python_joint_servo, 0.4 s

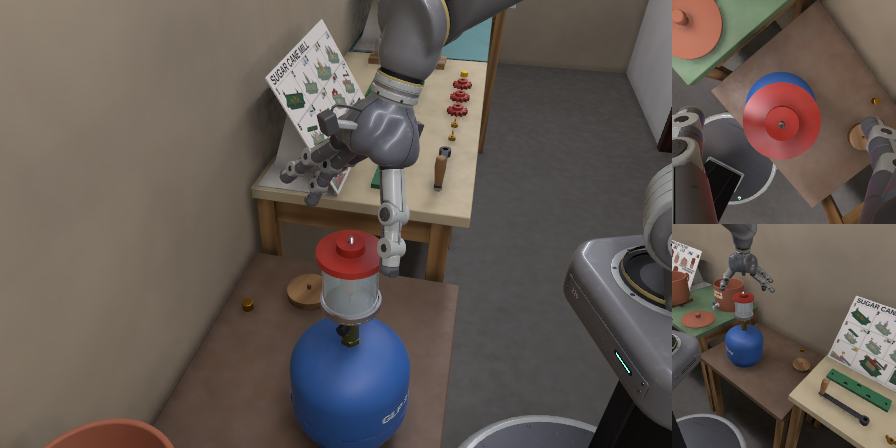R joints 33 -5 8 127 9 54 10, 479 -103 424, 33 16 -93, 44 -90 0, 152, tips 0 -92 176, 30 124 157, 0 91 178, -30 125 156. Torso joints 703. Base. Camera 569 497 865, -10 -80 -59, -99 12 -1
arm.servo_j([0.573, -0.085, 0.144, 2.215, 0.166, 0.949, 0.172])
arm.gripper.move(0.152)
arm.move_thumb(0.000, -0.092, 0.176)
arm.move_index(0.030, 0.124, 0.157)
arm.move_middle(0.000, 0.091, 0.178)
arm.move_ring(-0.030, 0.125, 0.156)
torso.move(0.703)
base.move(0.000, 0.000, 0.000)

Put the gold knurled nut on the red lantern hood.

arm.servo_j([0.579, 0.060, 0.100, 2.015, 0.016, 1.179, -0.214])
arm.gripper.move(0.127)
arm.move_thumb(0.000, -0.076, 0.176)
arm.move_middle(0.000, 0.072, 0.178)
arm.move_ring(-0.030, 0.126, 0.156)
